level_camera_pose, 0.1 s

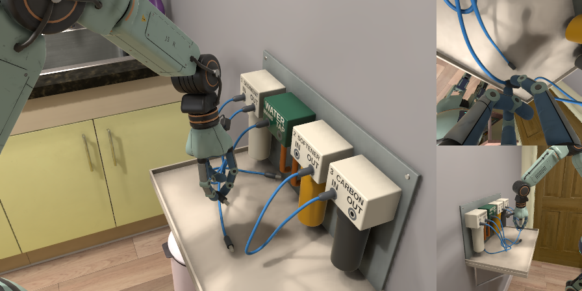R -13 600 686, 14 96 -23, 58 -27 -77, 20, tips 0 28 102, 12 4 148, -12 5 149. Camera 1564, -1 58 82, 100 2 0
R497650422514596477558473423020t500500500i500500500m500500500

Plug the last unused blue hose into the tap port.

R499646423518597482570475433005t500500499i485497493m515497493
